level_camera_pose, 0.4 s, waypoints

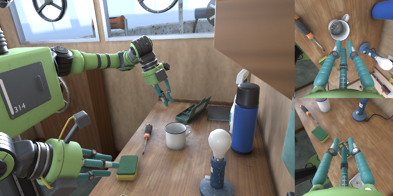R -116 321 382, 63 57 52, 77 -41 -49, 25. L 52 327 734, 36 93 -6, 93 -36 -5, 16. Camera 522, -3 38 92, 100 8 0
R471580345563557552577459451025 L513582433536593494593464495016

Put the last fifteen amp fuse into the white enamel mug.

L513581434537593494593463495017
